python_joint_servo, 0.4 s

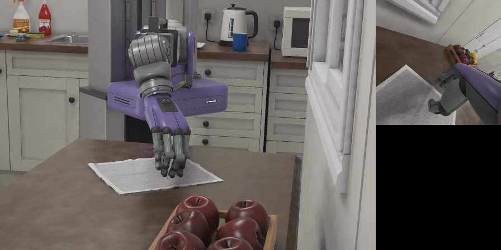R joints 38 94 227 15 -62 -33, 711 -450 944, -3 -6 -100, 99 -16 -2, 40, tips 15 19 122, 21 74 123, 4 75 123, -13 75 120, -27 79 107. Torso joints 593. Camera 1642 -1133 1299, -77 60 -23, 61 79 3
arm.servo_j([0.664, 1.648, 0.227, 0.268, -1.076, -0.581])
arm.gripper.move(0.040)
arm.move_thumb(0.015, 0.019, 0.122)
arm.move_index(0.021, 0.074, 0.123)
arm.move_middle(0.004, 0.075, 0.123)
arm.move_ring(-0.013, 0.075, 0.120)
arm.move_little(-0.027, 0.079, 0.107)
torso.move(0.593)

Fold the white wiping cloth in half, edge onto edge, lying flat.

arm.servo_j([0.654, 1.630, 0.226, 0.240, -1.040, -0.534])
arm.gripper.move(0.030)
arm.move_thumb(0.015, 0.025, 0.121)
arm.move_index(0.021, 0.067, 0.123)
arm.move_middle(0.004, 0.068, 0.123)
arm.move_ring(-0.013, 0.071, 0.120)
arm.move_little(-0.028, 0.072, 0.107)
